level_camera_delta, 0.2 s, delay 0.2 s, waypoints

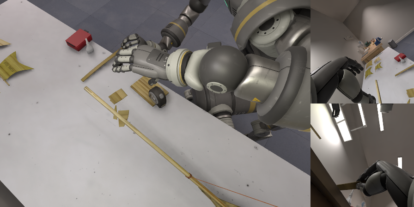R -128 690 668, -94 0 -34, 0 -100 0, 0, tips 14 35 103, 18 44 106, 2 42 105, -10 38 102, -23 40 92. L -35 374 292, -41 89 20, 80 45 -39, 66, tips 12 0 104, 18 -79 105, 4 -78 106, -11 -79 102, -23 -80 90. Camera 1466, 1 87 49, 100 -1 0

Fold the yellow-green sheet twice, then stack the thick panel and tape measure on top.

R551498545500499499500t505534478i497477487m503486491r500500500l500500500 L501499500500500499501i500500500m500500500r500500500l500500500
